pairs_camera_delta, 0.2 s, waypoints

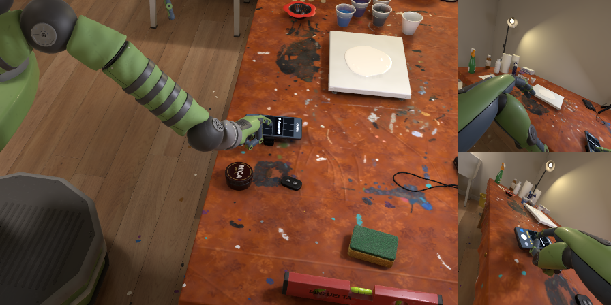R 56 -2 1379, 20 53 82, 67 -69 28, 0, tips 35 91 109, 32 133 137, 5 30 68. L -106 -409 1489, 61 79 6, -74 60 -31, 118, tips 15 27 141, 23 -110 144, 6 -110 144. Camera 953, 2 -72 -69

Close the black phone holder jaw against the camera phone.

R: position x=-5 y=+20 z=+6 rotation rx=-2.9 ry=-1.5 rz=+2.0 thumb thumb_x=+0 thumb_y=+0 thumb_z=+0 index index_x=-4 index_y=-17 index_z=+8 middle middle_x=+0 middle_y=+0 middle_z=+0 | L: position x=+0 y=+0 z=+0 rotation rx=+0.0 ry=+0.1 rz=+0.0
